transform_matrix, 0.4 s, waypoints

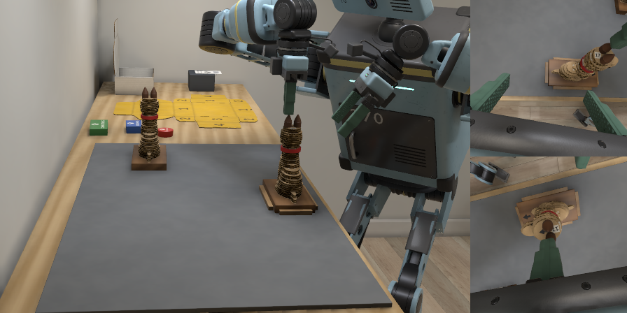R 494 -92 222, 2 1 -100, 76 65 2, 0. L 526 49 220, 29 -50 -82, -86 -50 0, 110. Base. Camera 1667 524 515, -80 -52 -30, -55 83 4
right matrix: -0.648 0.762 0.019 0.494 0.762 0.648 0.013 -0.092 -0.002 0.023 -1.000 0.222; gripper: 0.000
left matrix: 0.414 -0.863 0.288 0.526 -0.707 -0.505 -0.496 0.049 0.574 0.002 -0.819 0.220; gripper: 0.110
base: 0.000 0.000 0.000

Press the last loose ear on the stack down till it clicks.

right matrix: -0.648 0.762 -0.001 0.495 0.762 0.648 0.002 -0.093 0.002 0.000 -1.000 0.216
left matrix: 0.416 -0.863 0.286 0.528 -0.707 -0.505 -0.496 0.049 0.572 0.004 -0.820 0.219
